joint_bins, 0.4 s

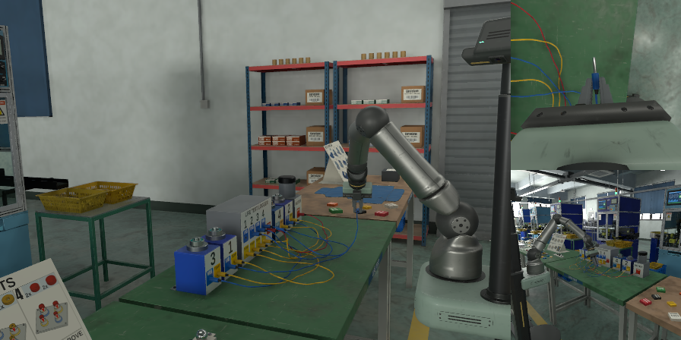R joints -12 38 -67 113 37 33 9, 404 -381 141, 6 -42 -91, -99 -15 0, 12. Torso joints 519. Base. Camera 52 1442 587, 40 -91 -15, -92 -40 -3

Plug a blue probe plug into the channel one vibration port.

91 110 132 138 120 118 109 1 128 128 128 128
